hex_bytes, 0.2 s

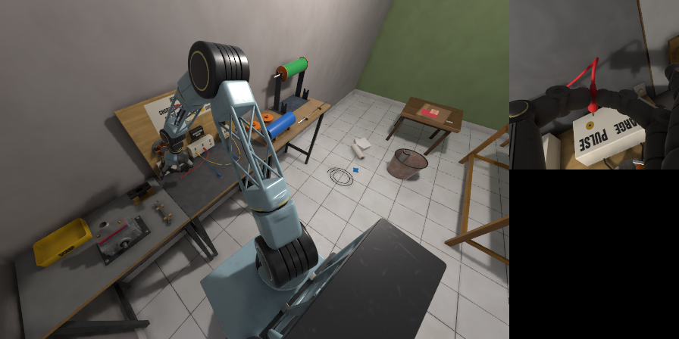R -435 743 640, -23 97 4, -92 -21 -33, 4, tips 0 -15 157, 30 95 177, 0 12 160, -30 95 176. Base. Camera 829, 0 75 66, 100 0 0

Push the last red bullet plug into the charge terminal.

7AF8BF8BC7668A5570FFF800800800800800800800800800800800800800800800
